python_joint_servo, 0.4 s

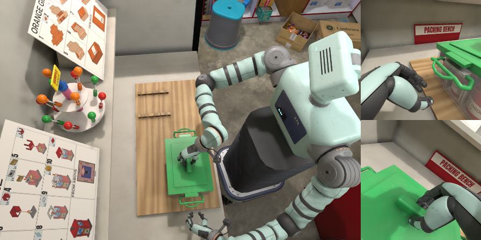R joints 72 24 -55 102 72 -119 130, 512 35 156, 4 20 -98, 98 -18 1, 15, tips 14 24 104, 18 52 106, 5 52 103. L joints 27 26 11 92 94 -94 39, 531 235 86, -12 -70 -71, -99 16 0, 20, tips 13 -23 104, 18 -55 105, 4 -55 106. Torso joints 237. Base. Camera 624 282 1109, -13 -42 -90, -97 26 1
right.servo_j([1.256, 0.411, -0.959, 1.781, 1.250, -2.075, 2.274])
right.gripper.move(0.015)
right.move_thumb(0.014, 0.024, 0.104)
right.move_index(0.018, 0.052, 0.106)
right.move_middle(0.005, 0.052, 0.103)
left.servo_j([0.469, 0.450, 0.192, 1.614, 1.645, -1.640, 0.673])
left.gripper.move(0.020)
left.move_thumb(0.013, -0.023, 0.104)
left.move_index(0.018, -0.055, 0.105)
left.move_middle(0.004, -0.055, 0.106)
torso.move(0.237)
base.move(0.000, 0.000, 0.000)

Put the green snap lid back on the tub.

right.servo_j([1.236, 0.519, -0.881, 1.922, 1.337, -2.097, 2.303])
right.gripper.move(0.021)
right.move_thumb(0.012, 0.021, 0.104)
right.move_index(0.018, 0.054, 0.105)
right.move_middle(0.004, 0.056, 0.106)
left.servo_j([0.467, 0.452, 0.191, 1.627, 1.646, -1.642, 0.681])
left.move_thumb(0.013, -0.023, 0.105)
left.move_index(0.018, -0.056, 0.105)
left.move_middle(0.004, -0.056, 0.106)
